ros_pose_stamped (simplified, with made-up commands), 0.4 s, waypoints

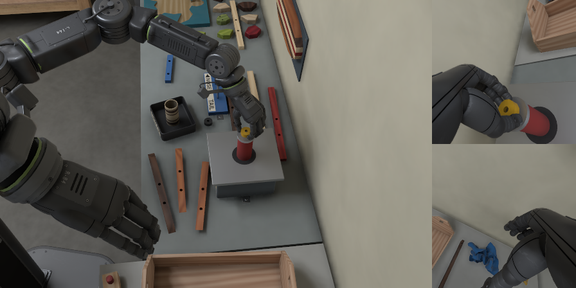R 523 -224 669, 0 0 -100, 100 0 0, 81, tips 13 -10 103, 18 89 104, 3 90 105, -11 90 102, -24 88 86. L 647 298 218, 0 0 -100, -83 56 0, 21, tips 18 -23 104, 19 -57 105, 4 -57 106, -10 -50 102, -24 -52 92. Base. Camera 678 -447 1147, -9 60 -80, 99 15 0
right_pose: {position: {x: 0.5228, y: -0.2241, z: 0.6687}, orientation: {x: -0.707, y: -0.707, z: 0.000, w: 0.001}}
right_gripper: {position: 0.0806}
right_thumb: {thumb_x: 0.0125, thumb_y: -0.0103, thumb_z: 0.1033}
right_index: {index_x: 0.0177, index_y: 0.0890, index_z: 0.1043}
right_middle: {middle_x: 0.0033, middle_y: 0.0896, middle_z: 0.1053}
right_ring: {ring_x: -0.0105, ring_y: 0.0899, ring_z: 0.1022}
right_little: {little_x: -0.0237, little_y: 0.0878, little_z: 0.0858}
left_pose: {position: {x: 0.6470, y: 0.2982, z: 0.2177}, orientation: {x: 0.468, y: -0.884, z: 0.001, w: 0.000}}
left_gripper: {position: 0.0211}
left_thumb: {thumb_x: 0.0178, thumb_y: -0.0229, thumb_z: 0.1041}
left_index: {index_x: 0.0187, index_y: -0.0565, index_z: 0.1052}
left_middle: {middle_x: 0.0044, middle_y: -0.0565, middle_z: 0.1056}
left_ring: {ring_x: -0.0104, ring_y: -0.0501, ring_z: 0.1021}
left_little: {little_x: -0.0237, little_y: -0.0518, little_z: 0.0918}
base: {forward: 0.0000, left: 0.0000, turn_left: 0.000}

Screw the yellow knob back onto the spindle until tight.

right_pose: {position: {x: 0.5224, y: -0.2239, z: 0.6689}, orientation: {x: -0.707, y: -0.707, z: 0.000, w: 0.001}}
left_pose: {position: {x: 0.6462, y: 0.2986, z: 0.2328}, orientation: {x: 0.473, y: -0.881, z: 0.001, w: 0.001}}
left_gripper: {position: 0.0432}
left_thumb: {thumb_x: 0.0137, thumb_y: -0.0090, thumb_z: 0.1041}
left_index: {index_x: 0.0179, index_y: -0.0694, index_z: 0.1052}
left_middle: {middle_x: 0.0035, middle_y: -0.0690, middle_z: 0.1057}
left_ring: {ring_x: -0.0104, ring_y: -0.0641, ring_z: 0.1021}
left_little: {little_x: -0.0242, little_y: -0.0688, little_z: 0.0918}
base: {forward: 0.0000, left: -0.0001, turn_left: -0.001}
